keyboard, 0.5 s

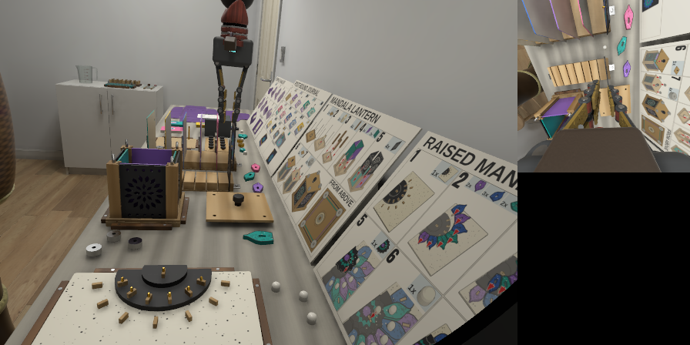R -62 156 842, -1 100 -1, 100 1 3, 16. Base. Camera 359, 3 34 94, 100 -9 0

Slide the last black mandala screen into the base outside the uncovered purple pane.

> d8 f42 w13 q5
